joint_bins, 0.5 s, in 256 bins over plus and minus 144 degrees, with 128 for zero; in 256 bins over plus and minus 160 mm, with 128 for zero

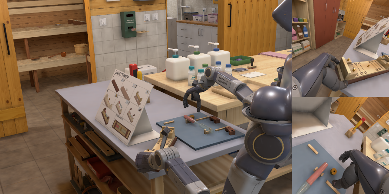R joints 49 66 -25 37 34 -62 -16, 620 -600 878, 6 0 -100, 94 -34 5, 69, tips 15 5 125, 24 89 126, 7 89 126, -10 40 66, -21 39 59. L joints 8 24 -42 84 16 -43 64, 571 -72 827, 16 -75 -64, -98 -20 0, 34, tips 15 -13 124, 16 -80 125, 6 -44 63, -10 -42 56, -22 -41 51. Torso joints 526. Base. Camera -52 979 1494, 49 -82 -31, -86 -50 -5

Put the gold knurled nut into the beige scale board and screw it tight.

126 131 128 119 128 131 127 184 128 128 128 128 128 128 128 128 128 128 128 128 128 128 128 128 128 128 128 128 128 128 52 128 128 128 128 128 128 128 127 127 127 127 127 128 127 127 128 128 128 128
